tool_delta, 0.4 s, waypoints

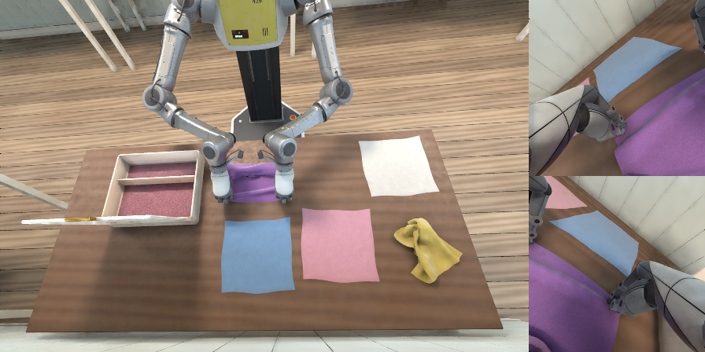R -226 982 396, 0 100 4, 1 4 -100, 0, tips 18 48 135, 26 54 136, 6 51 135, -12 51 131. L -17 982 392, 0 100 4, -1 -4 100, 0, tips 18 -47 135, 26 -54 136, 6 -50 135, -11 -52 132. Base. Camera 999, -8 89 44, 100 9 0

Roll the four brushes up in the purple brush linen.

R499498484496500500500t502522490i496487494m499494497r500500500 L500503483503500500500t502477491i495514494m500506497r500500500 B500500500
